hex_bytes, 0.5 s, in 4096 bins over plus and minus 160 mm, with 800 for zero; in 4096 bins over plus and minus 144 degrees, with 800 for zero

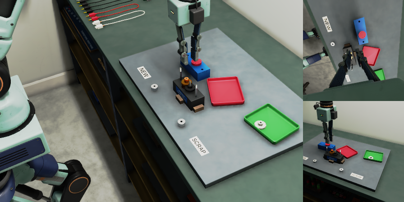R 61 630 884, 1 100 1, 90 -1 44, 20. Base. Camera 761, -5 67 74, 100 7 0

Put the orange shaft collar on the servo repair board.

6926B8849800800800D9F800800800
